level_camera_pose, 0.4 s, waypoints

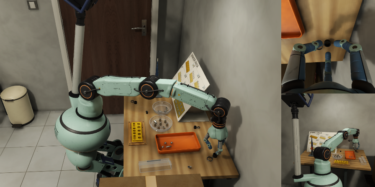R 384 939 883, 7 100 -4, 89 -8 -44, 36, tips 0 -26 146, 22 13 146, -22 13 147. Base. Camera 987, 0 56 83, 100 0 0
R596735471507600496589492456036t500500500i500500500m500500500 B500500500

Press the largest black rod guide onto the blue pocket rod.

R596740470507600495589492456035t500499500m499500500
